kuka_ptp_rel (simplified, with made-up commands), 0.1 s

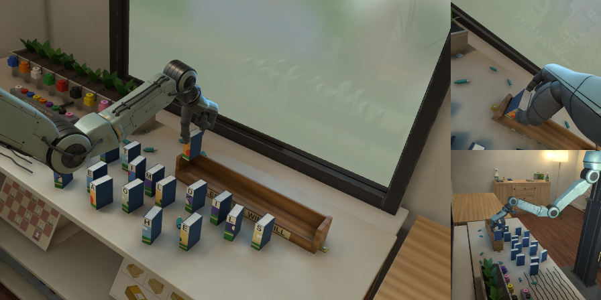R joints 12 38 73 6 -75 -7, 805 -116 926, 1 3 -100, 100 -8 0, 34, tips 19 20 149, 20 92 150, 8 54 76, -13 52 67. Torso joints 642. Base. Camera -196 -729 1591, 77 38 -52, 51 -85 12

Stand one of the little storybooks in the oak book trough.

PTP_REL {A1 -0.08, A2 -0.37, A3 -1.35, A4 0.02, A5 1.72, A6 -0.13}
GRIP(18.5)
